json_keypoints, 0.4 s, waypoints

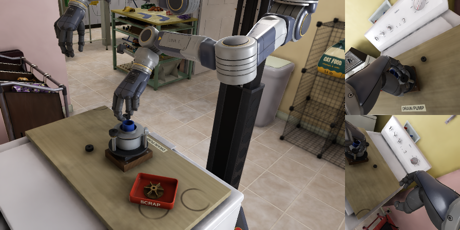R 484 -325 272, 0 0 -100, 88 47 0, 46, tips 15 17 124, 23 77 125, 6 77 125, -10 40 66, -22 39 59. L 477 -48 143, 0 0 -100, -97 -26 0, 27, tips 15 -26 125, 24 -68 126, 6 -68 126, -10 -40 66, -22 -39 59. Base. Camera 913 550 567, -64 -59 -49, -71 70 7
{"right": {"points": [483.8, -325.7, 392.3, 455.0, -340.7, 272.2, 512.9, -310.1, 272.4], "thumb": [15.1, 16.6, 124.2], "index": [23.4, 77.2, 125.1], "middle": [6.0, 77.1, 124.9], "ring": [-9.8, 40.4, 66.0], "little": [-21.6, 38.7, 59.5]}, "left": {"points": [476.4, -48.0, 263.3, 453.9, -53.6, 143.2, 499.7, -41.4, 143.4], "thumb": [15.4, -25.8, 124.5], "index": [23.7, -68.0, 125.5], "middle": [6.0, -68.4, 125.7], "ring": [-10.2, -40.1, 65.8], "little": [-21.7, -39.4, 59.2]}, "base": [0.0, 0.0, 0.000]}

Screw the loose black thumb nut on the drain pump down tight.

{"right": {"points": [483.9, -325.5, 392.5, 454.9, -340.6, 272.4, 513.2, -309.6, 272.6], "thumb": [15.3, 16.5, 124.2], "index": [23.4, 76.8, 125.5], "middle": [6.0, 77.9, 124.8], "ring": [-9.9, 40.3, 65.5], "little": [-21.4, 38.6, 59.4]}, "left": {"points": [476.9, -48.1, 263.3, 459.9, -51.3, 143.2, 494.2, -43.4, 143.3], "thumb": [15.4, -30.8, 124.5], "index": [23.7, -61.0, 125.6], "middle": [6.0, -61.5, 125.7], "ring": [-10.3, -40.3, 65.3], "little": [-21.0, -39.5, 58.6]}, "base": [0.1, 0.0, 0.000]}
